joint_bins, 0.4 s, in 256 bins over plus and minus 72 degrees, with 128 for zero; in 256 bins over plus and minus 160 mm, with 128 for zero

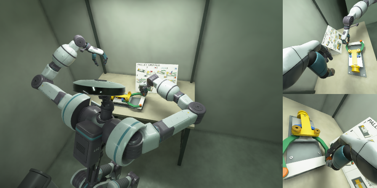R joints 108 26 -85 102 77 -55 6, 679 149 77, 0 1 -100, 34 94 0, 10, tips 21 39 153, 35 69 154, 9 71 154. L joints 142 92 -81 111 110 -84 -12, 531 499 383, 0 0 -100, -81 59 0, 36, tips 22 -29 153, 34 -86 155, 9 -87 155. Torso joints 423. Base. Camera -208 -526 1075, 58 46 -67, 58 -81 -6

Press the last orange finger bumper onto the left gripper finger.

128 128 128 128 128 128 128 32 125 108 133 130 138 131 129 138 132 128 128 128 128 128 128 128 78 128 128 128 128 128 128 128 128 128 128 128 128 128
